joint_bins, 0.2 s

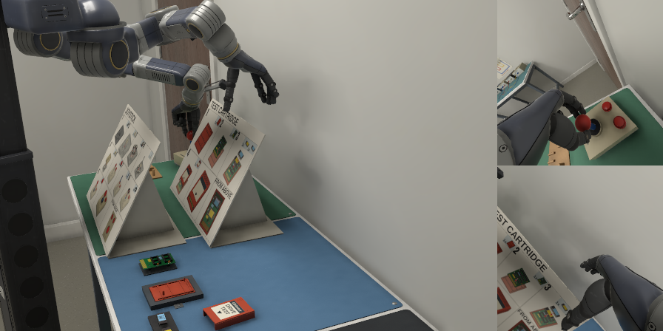R joints -28 96 76 124 -65 -101 -92, 392 -331 322, 0 0 -100, 100 0 0, 96, tips 15 -12 123, 21 106 124, 4 106 125, -13 107 122, -28 104 102. L joints 17 68 -92 73 44 -109 137, 518 161 109, 1 0 -100, -14 -99 0, 30, tips 16 -23 125, 24 -67 126, 6 -68 125, -10 -40 66, -21 -39 59. Torso joints 649. Base. Camera -440 -1483 666, 55 76 -34, 80 -59 -4

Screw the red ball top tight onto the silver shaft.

128 128 128 128 128 128 128 255 128 128 128 128 128 128 128 128 128 128 128 128 128 128 128 143 131 115 153 115 146 99 32 129 117 124 127 134 126 128 133 125 128 128 126 129 128 126 128 128 128 128
